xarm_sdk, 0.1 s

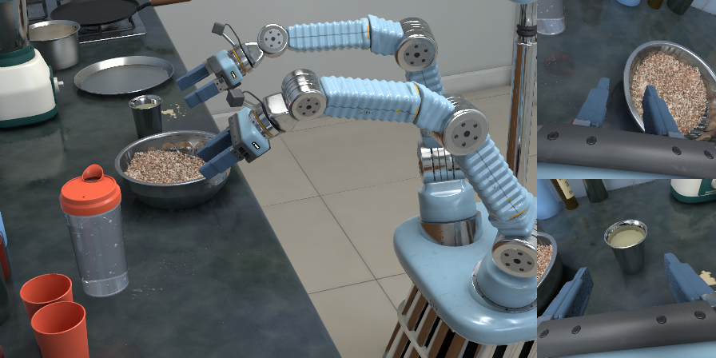R 674 -231 104, 92 0 -40, 0 -100 0, 94. L 707 153 118, 81 -21 -55, -14 -98 15, 45. Camera 937 1619 876, -20 -86 -48, -96 26 -6
right.set_servo_cartesian([674.0, -231.2, 104.2, 179.8, -66.6, 0.1])
right.set_gripper_position(850)
left.set_servo_cartesian([706.6, 152.6, 118.4, 164.4, -54.8, 4.5])
left.set_gripper_position(406)

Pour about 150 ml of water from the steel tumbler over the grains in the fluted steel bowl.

right.set_servo_cartesian([679.7, -231.5, 100.2, 179.8, -66.6, 0.1])
left.set_servo_cartesian([710.5, 151.3, 116.4, 164.4, -54.8, 4.5])
